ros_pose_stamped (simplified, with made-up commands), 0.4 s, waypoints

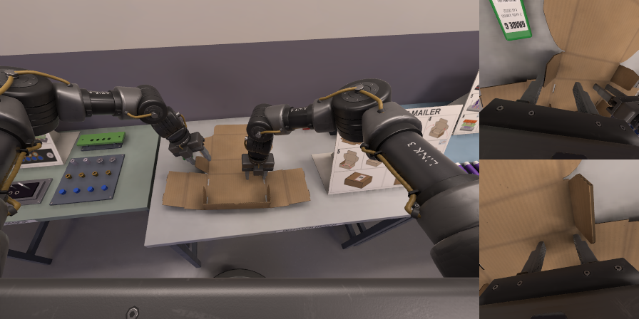R 521 -63 15, 1 0 -100, 2 -100 0, 55. L 558 149 76, 2 -33 -94, 4 -94 33, 57. Base. Head 0 54. Camera 117 2 688, 58 0 -81, 0 -100 0
right_pose: {position: {x: 0.5212, y: -0.0626, z: 0.0148}, orientation: {x: 1.000, y: 0.011, z: 0.004, w: 0.001}}
right_gripper: {position: 0.0546}
left_pose: {position: {x: 0.5581, y: 0.1487, z: 0.0758}, orientation: {x: 0.985, y: 0.020, z: 0.008, w: 0.170}}
left_gripper: {position: 0.0574}
base: {forward: 0.0000, left: 0.0000, turn_left: 0.000}
head: {pan: 0.000, tilt: 0.951}

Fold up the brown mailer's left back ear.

right_pose: {position: {x: 0.5212, y: -0.0609, z: 0.0047}, orientation: {x: 1.000, y: 0.011, z: 0.000, w: -0.001}}
left_pose: {position: {x: 0.5606, y: 0.1007, z: 0.0777}, orientation: {x: 0.968, y: 0.018, z: 0.007, w: 0.248}}
left_gripper: {position: 0.0552}
base: {forward: 0.0000, left: 0.0000, turn_left: -0.001}
